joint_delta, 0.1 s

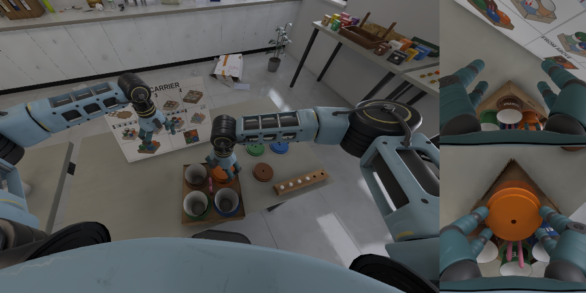R joints 86 14 -104 103 -98 76 35, 371 22 108, 0 0 -100, -57 -82 0, 69, tips 19 -41 130, 19 44 130, -19 43 130, -19 -40 130. L joints 80 62 -88 105 -96 84 10, 464 279 151, 0 0 -100, 83 -55 0, 79, tips 19 48 131, 19 -47 131, -19 -48 131, -19 48 131. Torso joints 738. Base. Head 6 56. Camera 125 9 631, 55 5 -83, 10 -100 0

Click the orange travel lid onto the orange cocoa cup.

R500500500500500500500510t500493500i500506500m500506500r500493500 L500500500500500500500499t500500500i500499500m500499500r500500500 B500500500
